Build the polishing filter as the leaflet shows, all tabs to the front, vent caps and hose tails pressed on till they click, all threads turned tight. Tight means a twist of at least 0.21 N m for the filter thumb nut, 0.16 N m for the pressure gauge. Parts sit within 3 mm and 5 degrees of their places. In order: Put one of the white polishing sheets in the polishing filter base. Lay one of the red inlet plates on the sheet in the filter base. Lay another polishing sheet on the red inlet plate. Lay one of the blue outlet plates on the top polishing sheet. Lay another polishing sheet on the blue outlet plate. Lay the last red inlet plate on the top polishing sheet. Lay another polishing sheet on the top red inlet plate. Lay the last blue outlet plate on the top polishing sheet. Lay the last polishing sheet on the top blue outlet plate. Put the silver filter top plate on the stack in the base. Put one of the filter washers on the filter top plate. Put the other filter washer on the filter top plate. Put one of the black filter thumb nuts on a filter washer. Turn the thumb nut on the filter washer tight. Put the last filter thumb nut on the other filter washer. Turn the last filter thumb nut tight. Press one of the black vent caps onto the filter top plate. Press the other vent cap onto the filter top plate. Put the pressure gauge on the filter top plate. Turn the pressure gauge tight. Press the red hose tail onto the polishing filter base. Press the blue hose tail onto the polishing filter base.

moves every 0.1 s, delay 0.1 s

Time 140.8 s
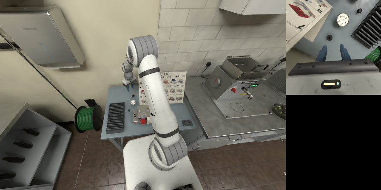C551 R471667402500600499429500430040e499546339

R513547505501501501500
R510538502
R506524501500501500500
R503511500
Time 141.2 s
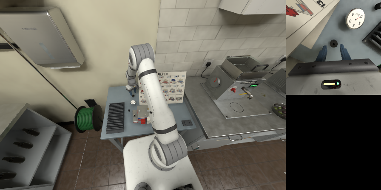C551 R475683404500600500428500431040e498554346

hold
hold
R500499500
R499501500
R498506500
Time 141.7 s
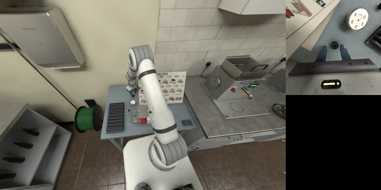C551 R475684404500600500428500431040e498556347

R497512499
R497515499
R498515499
R499509500
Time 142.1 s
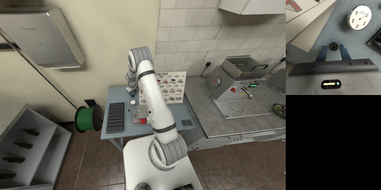C551 R474690404500600500428500431040e496560350

hold
hold
R501499499501500500460
hold
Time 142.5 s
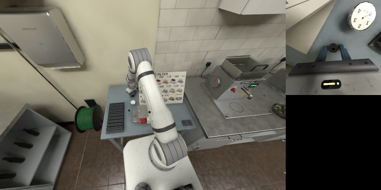C551 R474691404500600500428500431040e496560350

R500500500500500500500
hold
R500500500
hold
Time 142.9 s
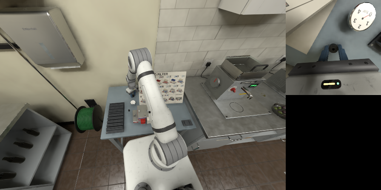C551 R474691404500600500428500431029e496560350

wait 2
R500488500
R500477498500497500500
R502474490500480500500
R505479481500462500500
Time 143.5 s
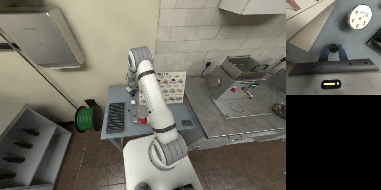C551 R474686403500600500429500430029e497557348

R507482475500454500500
R508482472499453500500
R508481469499452500500
R510480467500452500500
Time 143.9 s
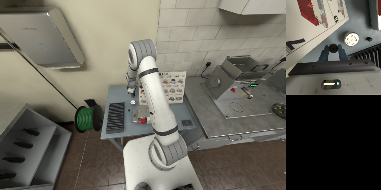C551 R477678394500600500483500402029e499547340

R512479464500452500500
R513479461499452500500
R514479459499452500500
R514478458499452500500
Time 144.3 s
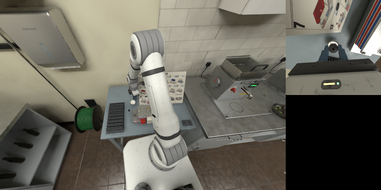C551 R482668376500600500559500419029e505533325

R514478457500452500500
R514478457500452500500
R514478457499452500500
R514481460499454500500
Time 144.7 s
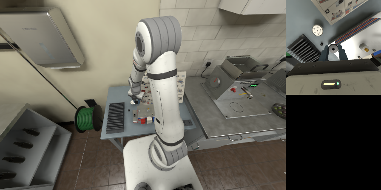C551 R488659358500600501597500477029e511523308

R511491468499466500500
R507501479500481500500
R502504490500492500500
R500502497
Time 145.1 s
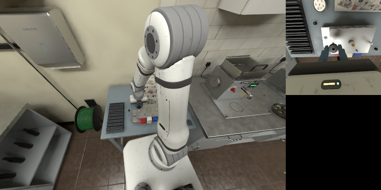C551 R492656346500600501598500519029e514520301

hold
hold
R499507501
R499513502499500500500
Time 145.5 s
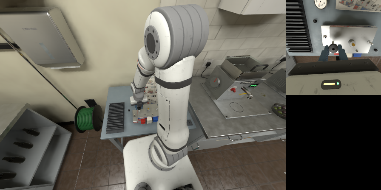C551 R492657346500600500598500520029e514520301

R499512502
R500507501
R500505499
R500505499
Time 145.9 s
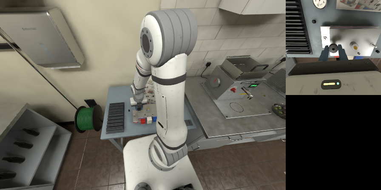C551 R492661346500600499598500520029e511522306

hold
R500501500
hold
hold
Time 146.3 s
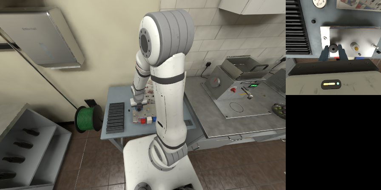C551 R492663346500600499598500520029e511522307

R500505500
R500509500500504500500
R500507500501525500500
R500502500501547499500
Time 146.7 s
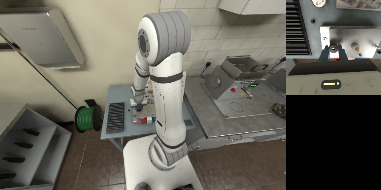C551 R492665346500600499599500514029e510523309

R501501500500558499500
R501501500500561499500
R501501500500561499500
R501501500500561499500
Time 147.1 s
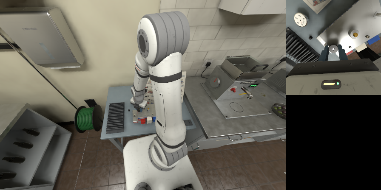C551 R492665346500600500583500444029e510523309

R501501500500561499500
R501501500500561499500
R501501500500561499500
R501501500500561499500
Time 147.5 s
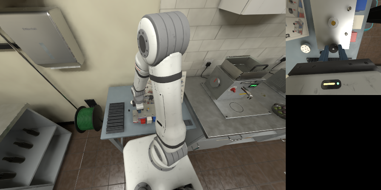C551 R492665346500600501508501400029e510523309

R501501500500561499500
R501501500500561499500
R501501500500562499500
R501501500500562499500
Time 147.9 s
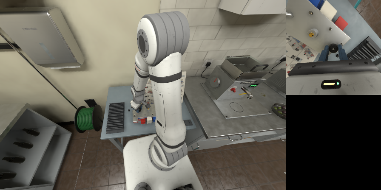C551 R492665346500600500420500440029e510523309

R500501500500561499500
R500501500500561499500
R500501500500561499500
R500501500500561499500
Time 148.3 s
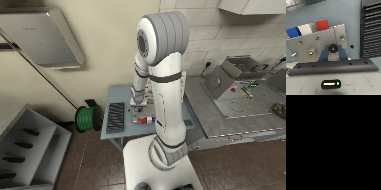C551 R492665346500600500403500525029e510523309

R500501500500561499500
R500501500500561499500
R500501500500561499500
R500501500500561499500
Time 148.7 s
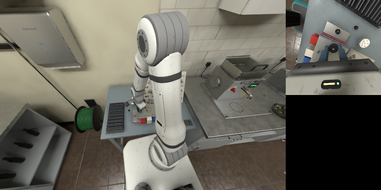C551 R492665346500600500459500591029e510523309

R500501500500561499500
R500501500500562499500
R500501500500562500500
R500501500500557500500
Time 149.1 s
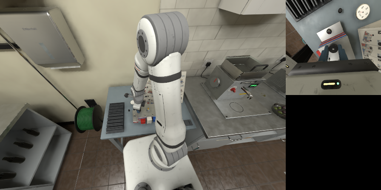C551 R492665346500600500546500589029e510523309

R500501500500536500500
R500501500500514500500
hold
hold
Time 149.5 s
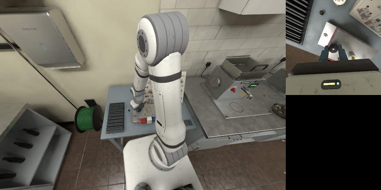C551 R492665346500600500579500561029e510523309

R500501500500500500510
R500501500500500500506
hold
hold
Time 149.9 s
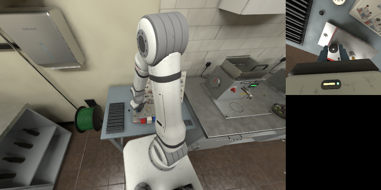C551 R492665346500600500579500561035e510524309

R500500500500495500500
R500499500500475500500
R501499500500453500500
R501500500499441500500
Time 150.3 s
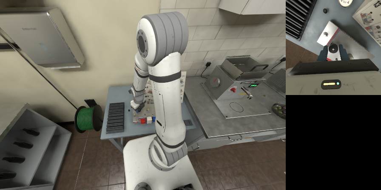C551 R492665346500600500553500585035e510523309

R500500499499439500500
R500500500500439501500
R500500500500439501500
R500500500500440500500
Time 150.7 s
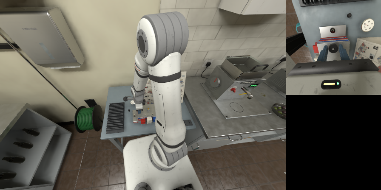C551 R492665346500600500466500594035e510523309

R500500500500440500500
R500500500499439500500
R500500500499439500500
R500500500500439500500
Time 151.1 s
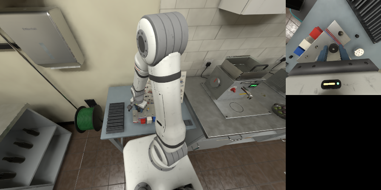C551 R492665346501600500410501543035e510524309

R500500500500439501500
R500499500499439501500
R500499500499440500500
R500500500500440500500
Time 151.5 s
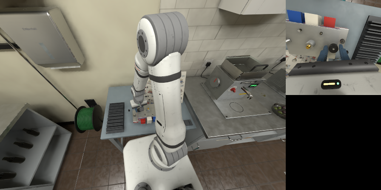C551 R492665346500600500415500447035e510524309

R500500499500439500500
R501500500500439500500
R500500500500439500500
R500500500500439501500
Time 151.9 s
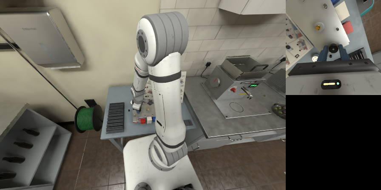C551 R492665346501600500489500401035e510523309

R500500500499439501500
R500500500500440500500
R500500500500440500500
R500500500500439500500
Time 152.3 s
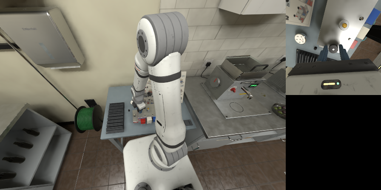C551 R492666346500600500562500422035e510524309

R500500500500439500500
R500500500500439501500
R500499500499443501465
R500499500500464500500
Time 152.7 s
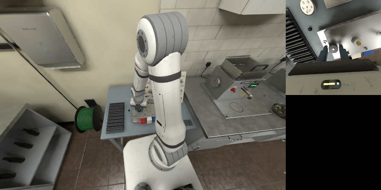C551 R492665346500600500600500509034e510524309

R500500500500487500500
hold
R501500499500505500500
R501500499500525500500
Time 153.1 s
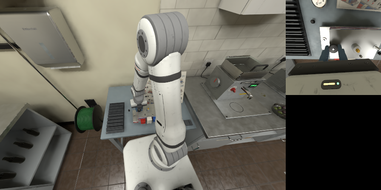C551 R492665346500600500598500518027e510523309

R501500499500547500500
R500500499500559500500
R500500499500561499500
R500500499500561499500
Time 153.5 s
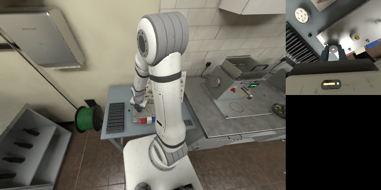C551 R492665346500600500589500454027e510523309

R500500500500561499500
R500500500500561499500
R500500500500561499500
R500500500500561499500
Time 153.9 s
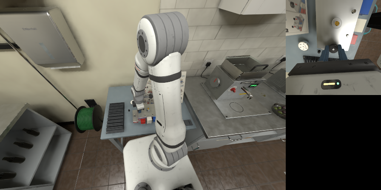C551 R492665346500600500520500402027e510523309

R500500500500561499500
R500500500500561499500
R500500500500561499500
R500500500500560499500
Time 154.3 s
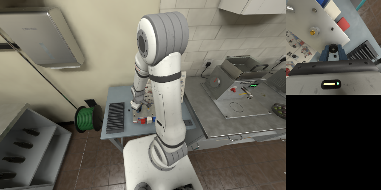C551 R492665346500600500427500431027e510523309

R500500500500560499500
R500500500500561499500
R500500501500561499500
R501500501500560498500
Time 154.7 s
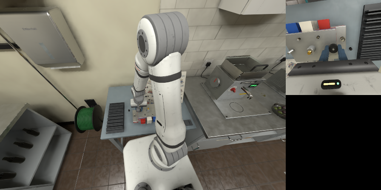C551 R492665346499600500401499514027e510523309

R501500501500560498500
R501500500500561499500
R501500500500561499500
R501500500499561499500
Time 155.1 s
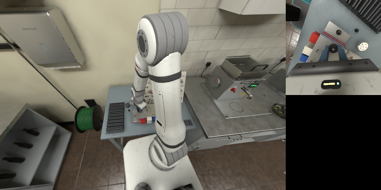C551 R492666346500600500439500580027e510523309

R501500500499561499500
R501500500499560499500
R501500500499560499500
R501500500499561499500
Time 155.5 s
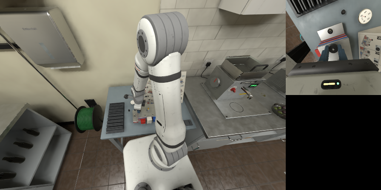C551 R492666346500600500524500597027e510523309

R501500500499557499500
R501500500500536499500
hold
R501500499500502500500
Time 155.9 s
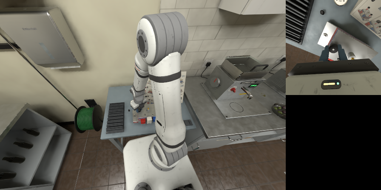C551 R492666346500600500578500563027e510524309

hold
hold
R501500499500500500510
R501500499500500500508
hold
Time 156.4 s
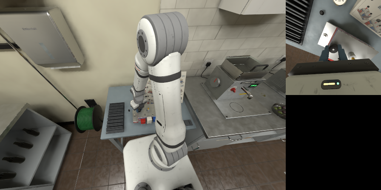C551 R492666346500600500578500562032e510524309

hold
R500500501500496500500
R500500500500475500500
R500500500500452500500
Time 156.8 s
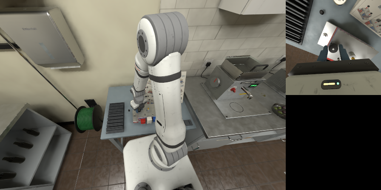C551 R492666346500600500577500564035e510524309

R500500500500441500500
R500500500499440500500
R500500500499439500500
R500500500500439500500
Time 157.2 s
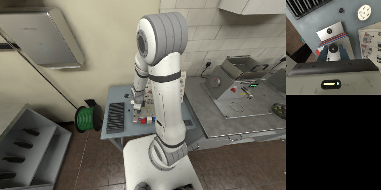C551 R492666346500600500510500600035e510524310

R500499500500439501500
R500499500499439501500
R500500500499440500500
R500500500500440500500
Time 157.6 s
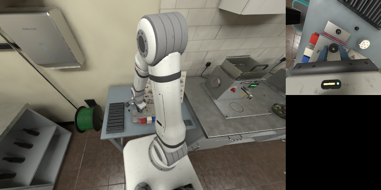C551 R492666346500600500428500569035e510524310

R500500500500439500500
R500500500500439501500
R500500500499439501500
R500500500500439500500
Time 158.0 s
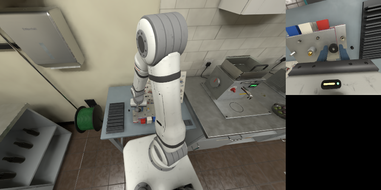C551 R492666346500600500403500476035e510524310

R500500500500439500500
R500500499500440500500
R500500500500440500500
R500499500500439500500
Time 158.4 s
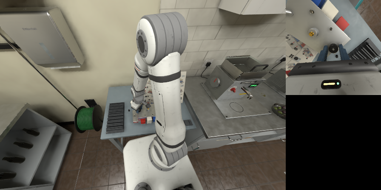C551 R492666346500600500457500410035e510524309

R500499500499439500500
R500500500499439500500
R500500500500439501500
R500500500500439501500
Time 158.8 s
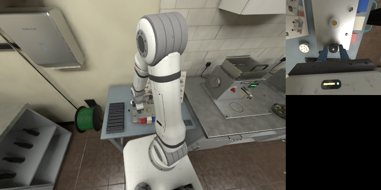C551 R492666346500600500545500411035e510524309

R500500500500440500500
R500500500500440500500
R500500500500439500500
R501500500499443501465
